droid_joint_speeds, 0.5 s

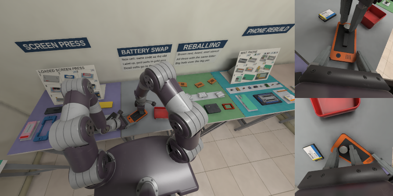R joints -23 21 34 101 0 23 -53, 387 -53 43, 1 1 -100, -97 26 -1, 35. L joints 1 37 34 128 -53 -61 160, 340 42 23, 35 -68 -64, -89 -46 0, 77. Torso joints 684. Base. Camera 14 -15 730, 57 -12 -81, -21 -98 0

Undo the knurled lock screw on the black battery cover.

[0.00, -0.01, 0.01, 0.00, 0.00, -0.01, 2.10, 0.63, 0.00, 0.00, 0.00, 0.00, 0.00, 0.00, 0.00, 0.29, 0.000, 0.000, 0.000, 0.000]
